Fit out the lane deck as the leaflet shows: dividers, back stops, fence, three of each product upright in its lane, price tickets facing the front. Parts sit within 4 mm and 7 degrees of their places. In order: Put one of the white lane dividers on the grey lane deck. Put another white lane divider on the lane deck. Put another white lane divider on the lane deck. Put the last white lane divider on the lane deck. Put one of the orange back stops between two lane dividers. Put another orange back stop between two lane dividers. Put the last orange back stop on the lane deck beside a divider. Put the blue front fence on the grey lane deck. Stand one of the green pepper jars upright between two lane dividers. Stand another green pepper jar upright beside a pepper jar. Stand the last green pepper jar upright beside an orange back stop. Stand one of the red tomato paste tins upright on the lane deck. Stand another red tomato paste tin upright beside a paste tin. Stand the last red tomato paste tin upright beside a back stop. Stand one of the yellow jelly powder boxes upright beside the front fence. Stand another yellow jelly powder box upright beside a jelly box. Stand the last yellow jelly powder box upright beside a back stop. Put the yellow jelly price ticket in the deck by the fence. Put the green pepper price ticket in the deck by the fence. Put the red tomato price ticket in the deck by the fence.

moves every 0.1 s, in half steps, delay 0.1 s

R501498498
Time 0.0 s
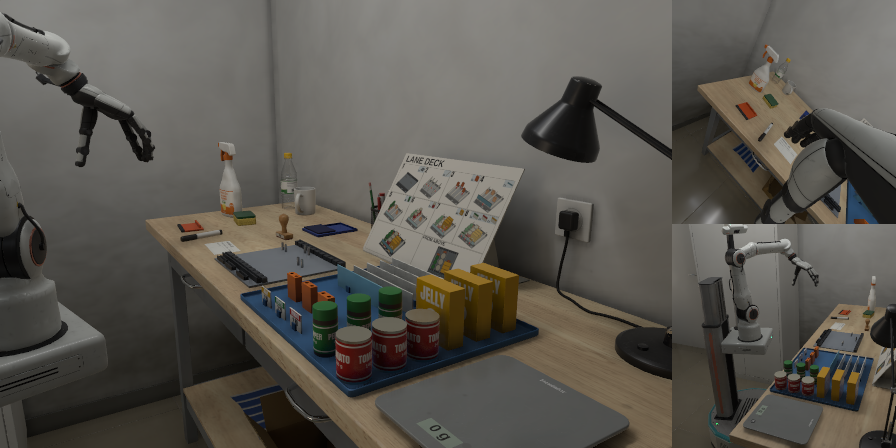C514 R353539604501600501571499571136t521485675i530648677m506649678r482650673l460647646e348481474

hold
Ri501500500m501500500r500485502l500497502
Ri503500500m502500500r501441491l502469509
Rm503500500r502416458l509424494
Ri503501500r503429424l510414454
Rr501468434l507445436
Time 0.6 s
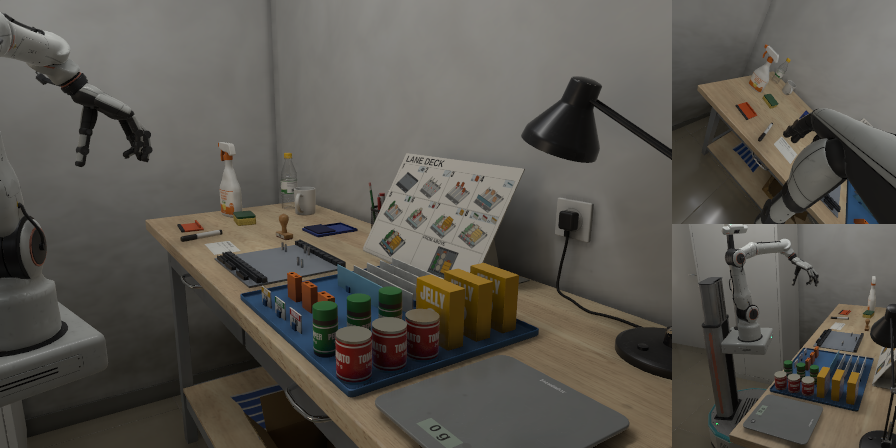C514 R353538604501600501571499571136t521485675i533648677m508649678r484573647l466588650e348481474

Rr501494465l501486451
Rl501501481
Ri500499500r501500497l501501491
R511496495t500506502i500494501m500494500
R526488490t500511502i500489501m500488500
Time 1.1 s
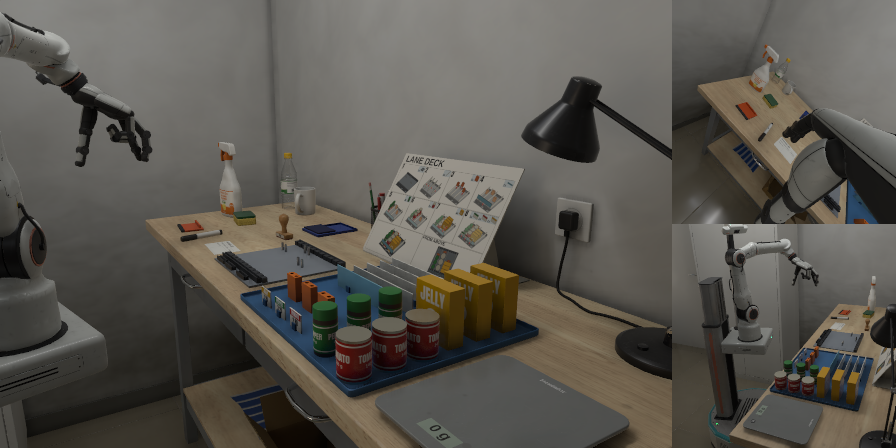C514 R353538604501600501571499571136t521484675i534645678m509649678r486557594l470555587e348481474

R549484482500502500500t500511501i500493499m500488500
R573484477500504500500t500511500m500488500
R588488471500504500500t500509499i500494498m500488500
R595490469500504500500t500511500i500489500m500488500
R601492466500506500500t500512500i500488500m500488500
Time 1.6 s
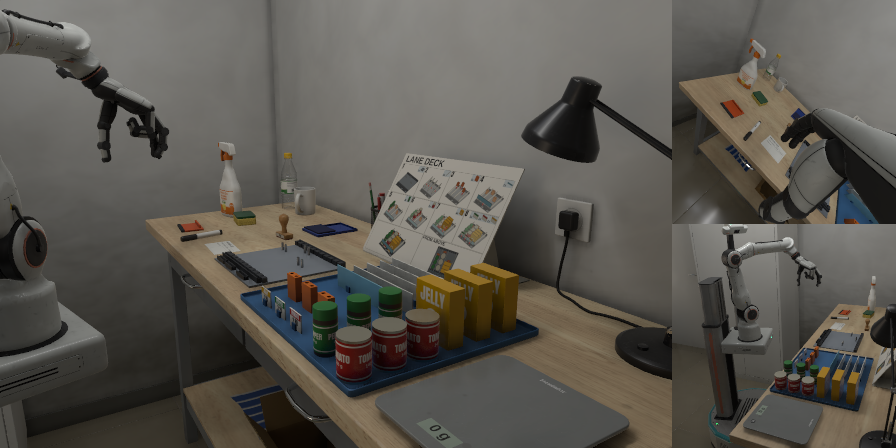C514 R370535598500600500572500569107t522502677i533631678m509629678r486557594l470555585e346481469

R603494465501506498500t500512500i500487500m500488500
R599496466501504498500t500510500i500488500m500488500
R601496466500504498500t500510500i500488500m500488500
R601496468500506498500t500510500i500488500m500488500
R601498468499506496500t500510500i500488500m500488500
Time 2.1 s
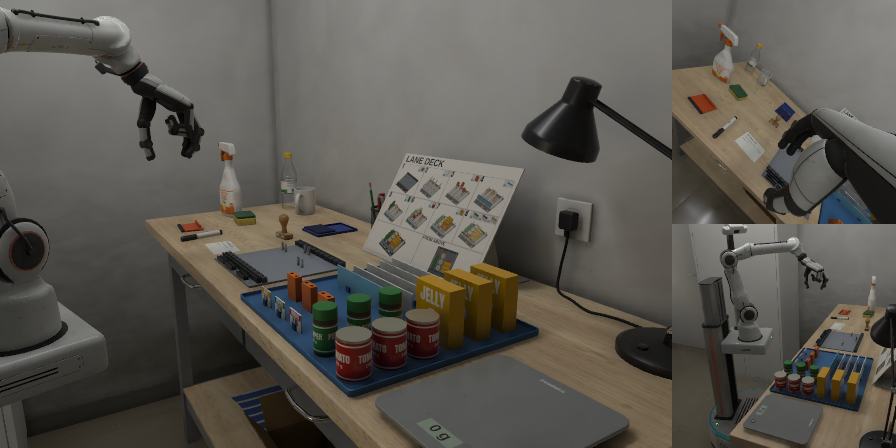C514 R398534589499600500575500566071t522519677i534611678m509610678r486557594l470555585e339482467

R599498468499506496500t500509500i500488500m500488500
R603498467t500510500i500488500m500488500
R601498468501504498500t500510500i500488500m500488500
R603500465501506498500t500510500i500489500m500495500
R599500466500506498500t500511500i500495500m500495500
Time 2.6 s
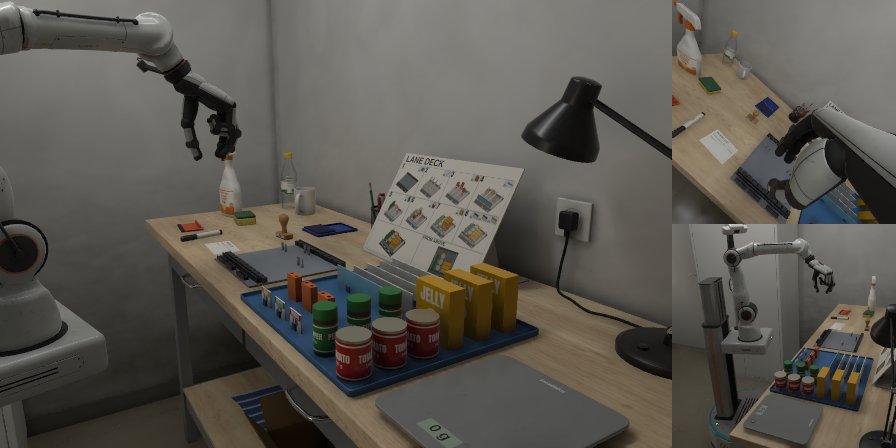C514 R426533580499600501578500563036t522534677i534592678m509591678r486557594l470555585e338481476

R599500468499506496500t500503500i500499500m500499500
R601500468t500509498i499494499m500492498r500501498l500501498
R599502468500504498500t500502500i500498500m500498500r500501500l500501500
R601504468500506498500t500505499i500498499m500498499
R601506466500506498500t501514496i499494498m500495498r500500498l501500498
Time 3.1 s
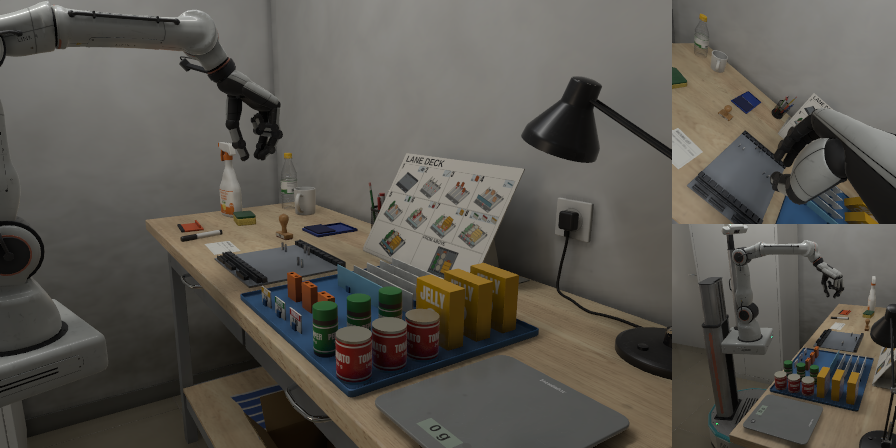C514 R454534571500600500580500560020t522544676i533585678m509585677r486557593l470556584e346480486

R597506467500506498500t500501500i500501500m500501500r500500501l501499500
R597508469t500502500i500499500m500499500r500499500l500500499
R597512469501504496500t499493503i501505502m500505502r500500502l500500501
R595518469501506496500l500500501
R595520469500506498500m500502501
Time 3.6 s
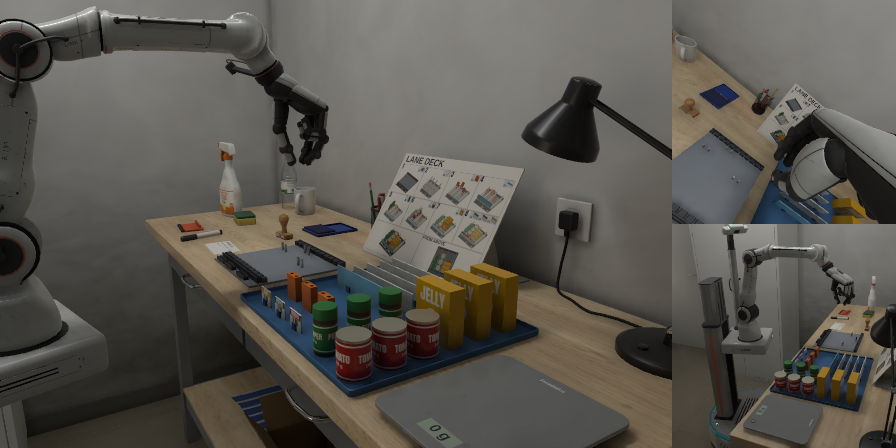C514 R482537562500600500583500556017t522547676i533586678m509586677r486557593l470556584e362481495

R595524469500504498500i500501500
R594530470501504498500
R590536471501506498500
R588544471
R582552474499504496500
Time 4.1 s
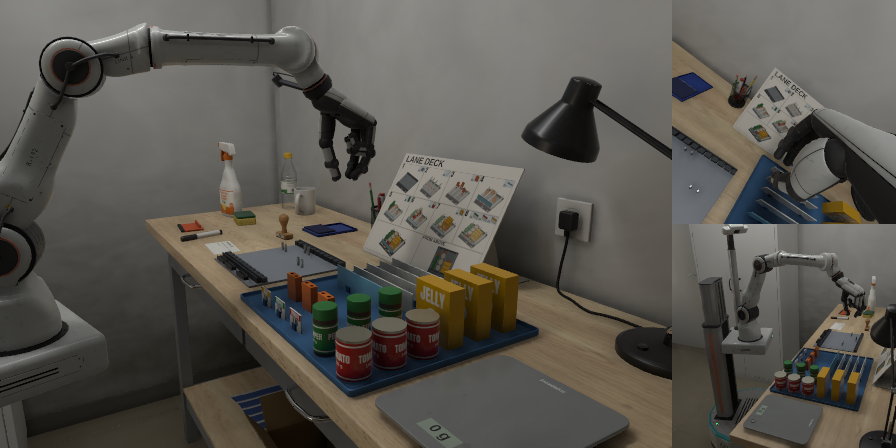C514 R508545554499600500585501553021t521545677i534587678m509587678r486557594l470555585e383488500

R575564476499504496500
R563574481501504498500
R548580485
R531576491
R514566497
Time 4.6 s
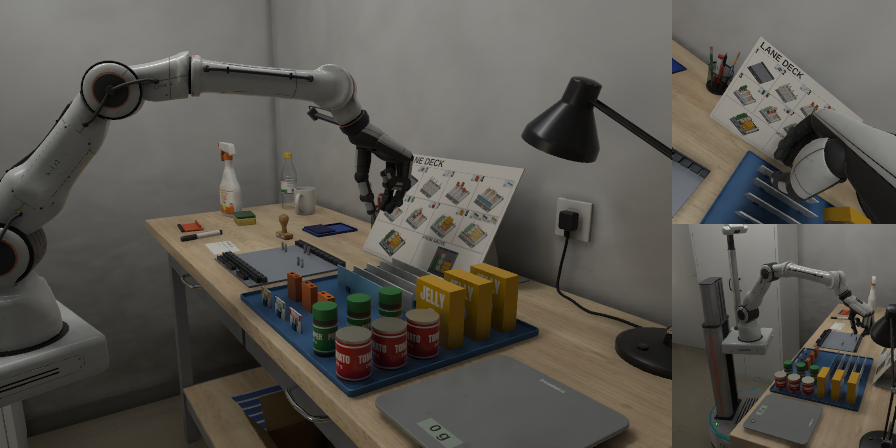C514 R526564548500600500586500551021t521545677i534587678m509587678r486557594l470555585e399498501

R504552501500502498500
R499532502
hold
hold
R496496501
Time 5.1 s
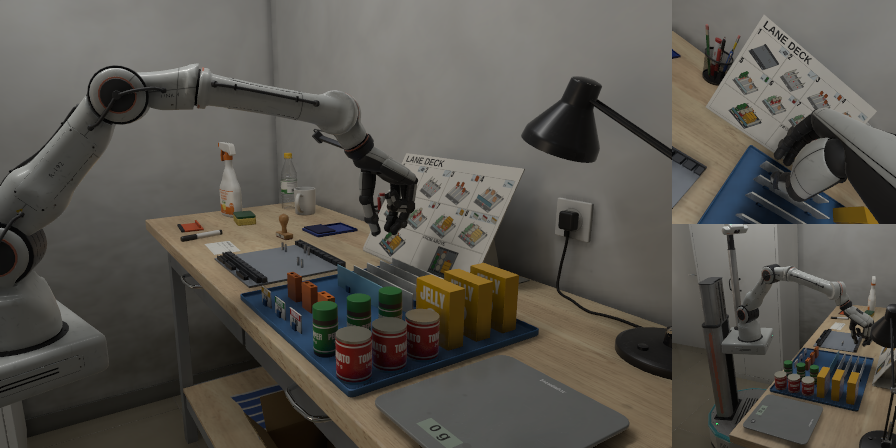C514 R528575548500600499587500550021t521545677i534587678m509587678r486557594l470555585e402501501

hold
B500495500
B498482500
B497466500
B496457499
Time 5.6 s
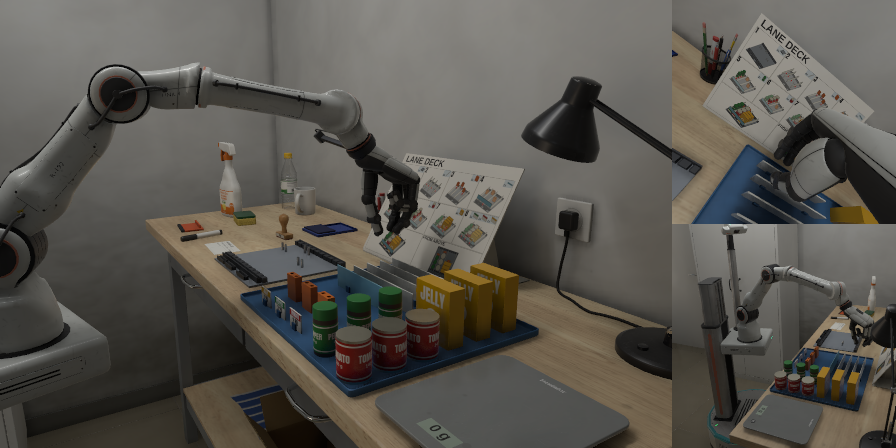C514 R530574545501600499587500550021t521545677i534587678m509587678r486557594l470555585e403500499

R503500493502500500500 B496457499
B497467500
R495496503 B498482500
hold
hold
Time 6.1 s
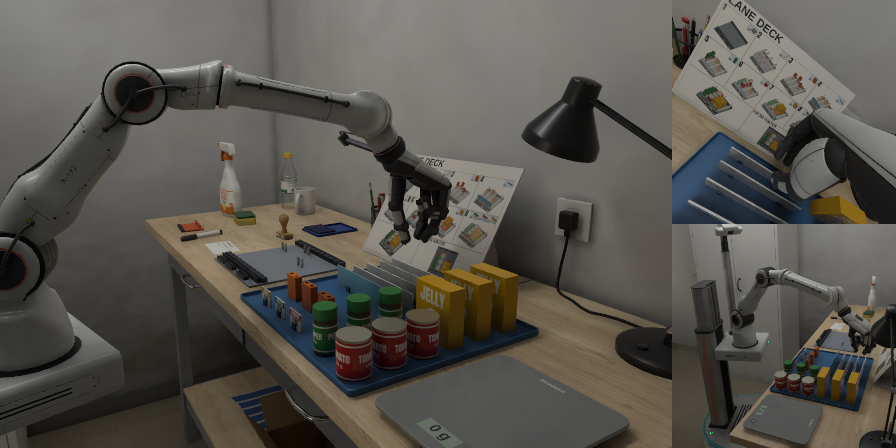C514 R542575530501600500587499550021t521545677i534587678m509587678r486557594l470555585e416500484

hold
hold
hold
hold
hold
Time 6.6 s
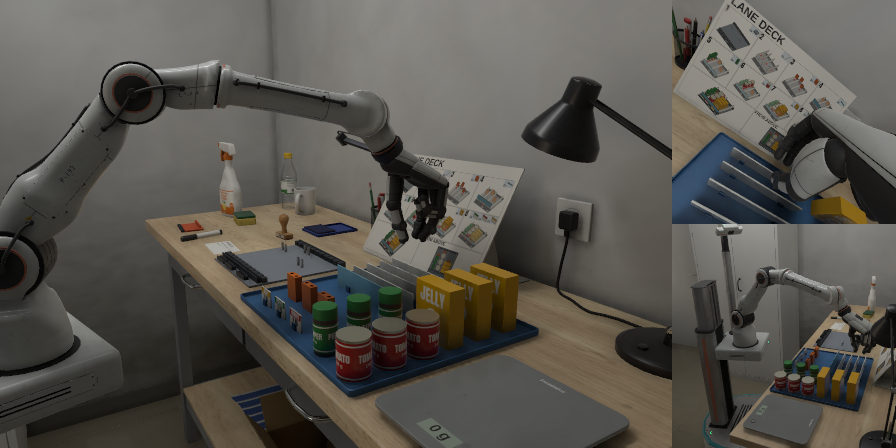C514 R542575531501600500587499550021t521545677i534587678m509587678r486557594l470555585e415500484

R507490504
R518488508
R525510510500498502500
R523540509
R515558505
R504556501
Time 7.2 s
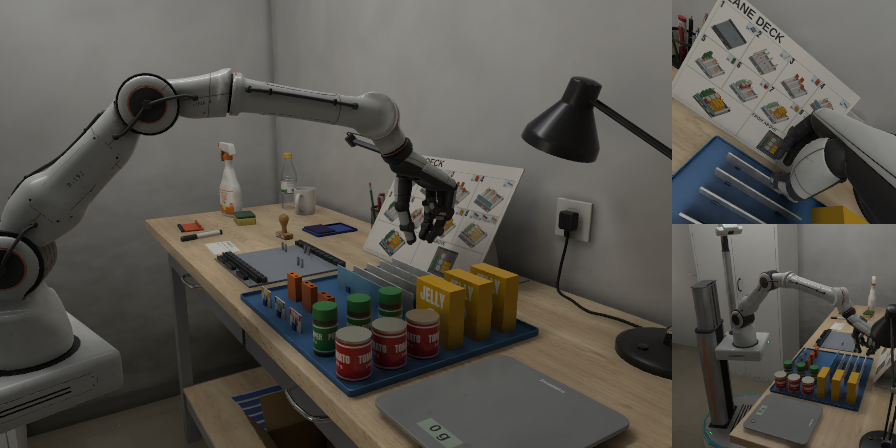C514 R547578533500600500586501551021t521545677i534587678m509587678r486557594l470555585e421506486

R498546500
R498532499
R498518500
hold
hold
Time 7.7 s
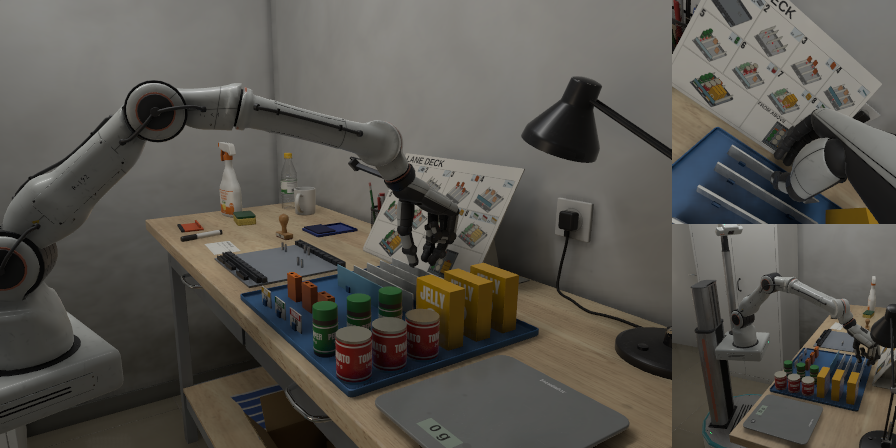C514 R548589533500600500586500551021t521545677i534587678m509587678r486557594l470555585e423508486

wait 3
R496496499
hold
R496496499
hold
hold
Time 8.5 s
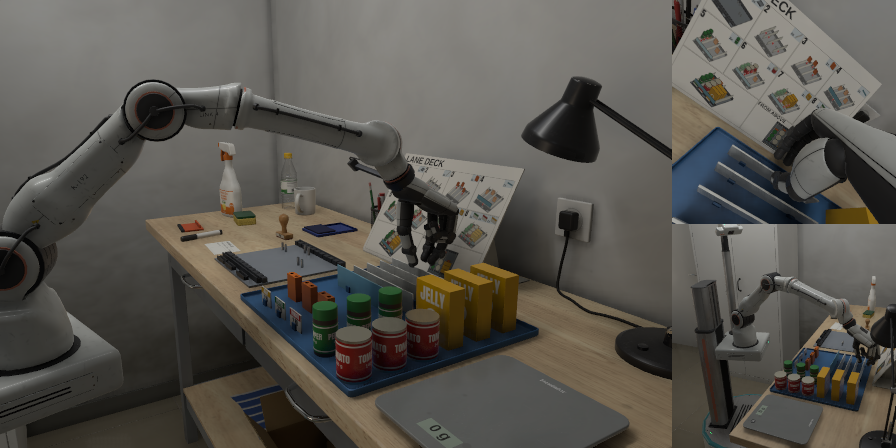C514 R547589533500600500586500550021t521545677i534587678m509587678r486557594l470555585e423507486

R498504499
R500510500
R500516500
R498516500
R498518499
R498516499
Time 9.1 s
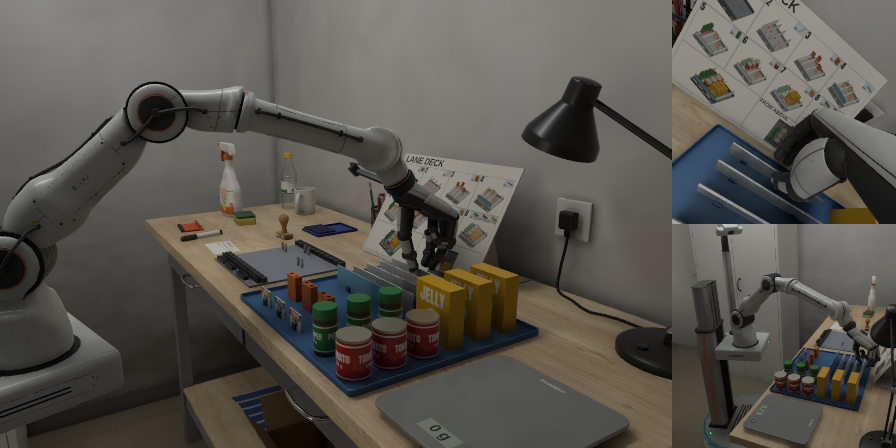C514 R548592533500600500586500551021t521545677i534587678m509587678r486557594l470555585e423508487

R498512499
R498508500
R498504500
hold
hold
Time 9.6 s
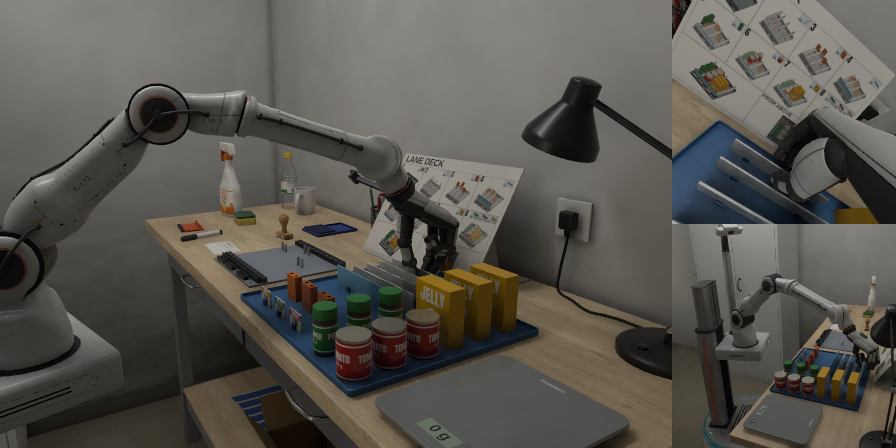C514 R548596533500600500586500551021t521545677i534587678m509587678r486557594l470555585e424509487

hold
R496498499t500506500i500494500m500495500
R493500497
R493498497t500506500i500494500m500495500
R495496497t500506500i500494500m500495500
R495496497t500505500i500494500m500495500
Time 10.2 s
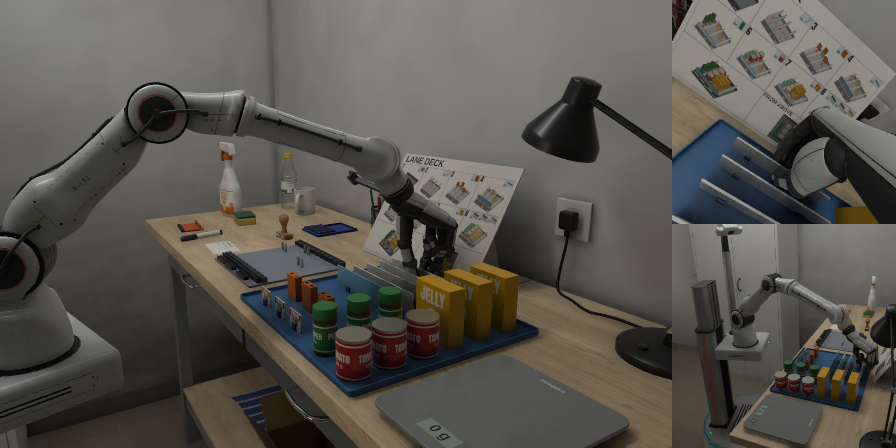C514 R547596533500600500586500551010t521551677i534582678m509582678r486557594l470555585e423508487

R493498497t500506500i500493500m500495500
R495498497t500506500m500495500
Rt500507497i499496498m500498498r500500499l500500499
Rt501513495i498494497m500496497r500500496l501500496
Rt502519492i497491495m500493495
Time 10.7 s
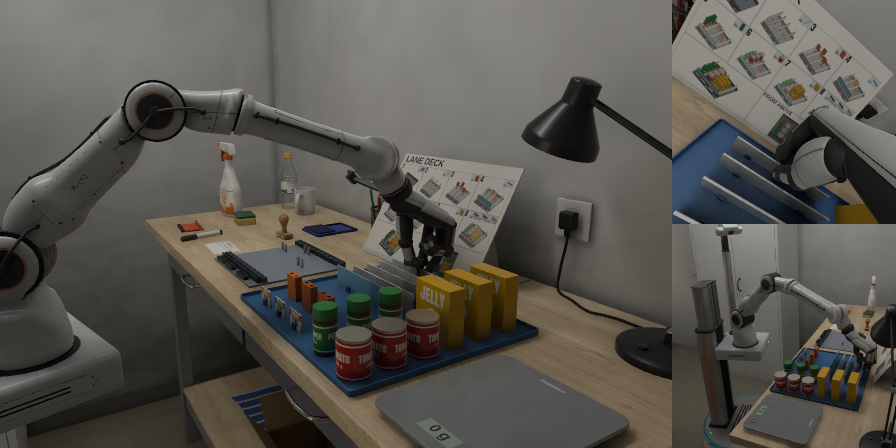C514 R546596532500600500586500550000t521555678i534576679m509576679r486557594l470555585e423507486

R498496500t502517493i498491496r500500496l501501496
R498492500t502517494i498490496r500500496l501501496
R498478500m499493497r500500496
R494460501r500501496l501501497
R477446514500492500500r500501496l500501497
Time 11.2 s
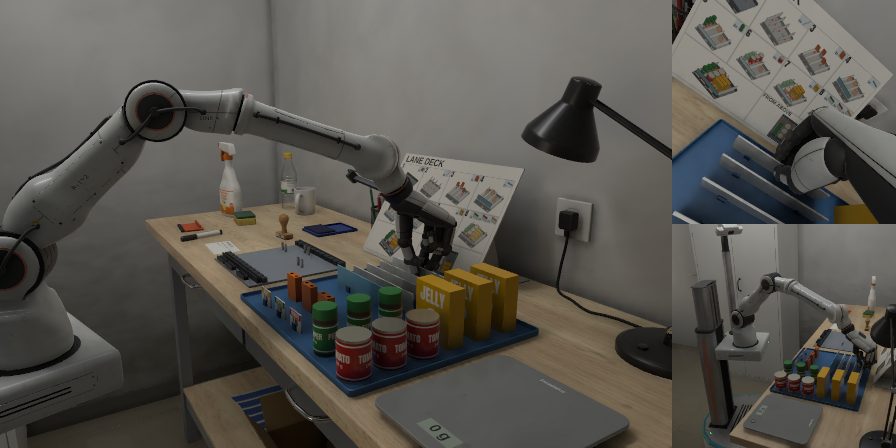C514 R547595532500600500586500550000t522557676i534576678m509576677r486557587l470557578e423507486

R457442529500480498500
R438452543500472500500r499501496l500501497
R428468552500468502500
R423482555502464501500
R419486556502462501500r500502498l500501498
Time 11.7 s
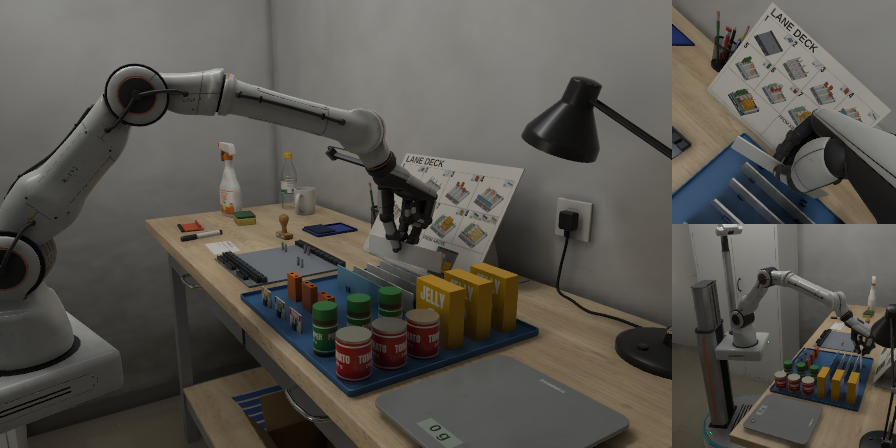C514 R534582541501600500575500566000t521557676i534576678m509577677r486558581l470558574e415500487

R419490556502464501500
R419494558502464501500
R419496558502464501500r499502499
R421498556502464501500
R419500556503462503500
